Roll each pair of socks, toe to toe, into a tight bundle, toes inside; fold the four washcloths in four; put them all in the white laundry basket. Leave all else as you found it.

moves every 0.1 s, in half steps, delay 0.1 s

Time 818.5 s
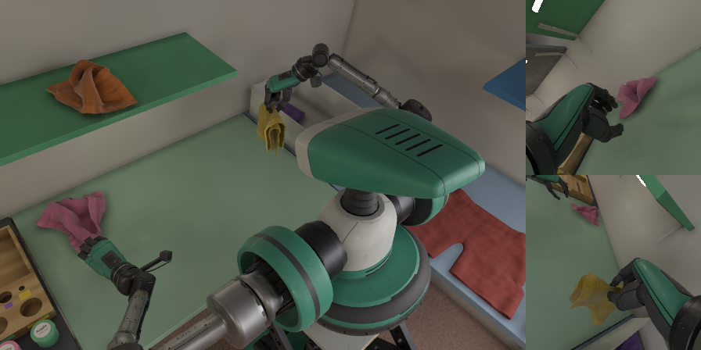C546 R526688501496600500400496499000t513540623i516558624m507545563r490543556l478542551e626673480 L411739395451577542559564451033t514477624i521429625m504428625r487428622l472426609e460669295

hold
hold
hold
hold
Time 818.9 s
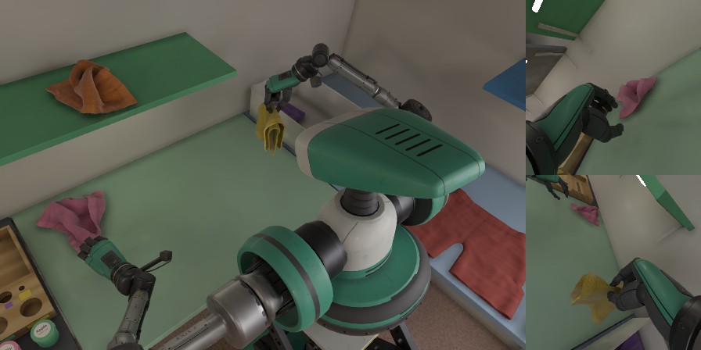C546 R526688501496600500400496499000t513540623i516558624m507545563r490543556l478542551e626673480 L411739395451577542559564451033t514477624i521429625m504428625r487428622l472426609e460669295

hold
hold
hold
hold
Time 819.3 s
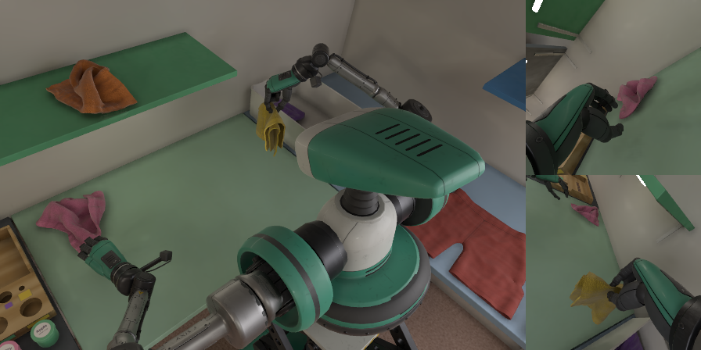C546 R526688501496600500400496499000t513540623i516558624m507545563r490543556l478542551e626673480 L411739395451577542559564451033t514477624i521429625m504428625r487428622l472426609e460669295

hold
hold
hold
hold
